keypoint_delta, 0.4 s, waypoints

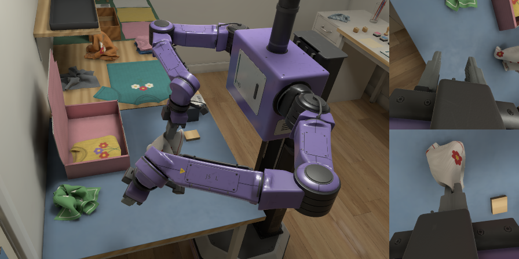R -33 751 854, -20 98 0, -28 -5 96, 3. L -120 711 562, -36 87 33, 30 -23 93, 42. Base. Camera 896, 5 64 76, 100 -7 0

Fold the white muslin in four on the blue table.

R506557431524505513521502522 L500499500499501500499501500 B500500500
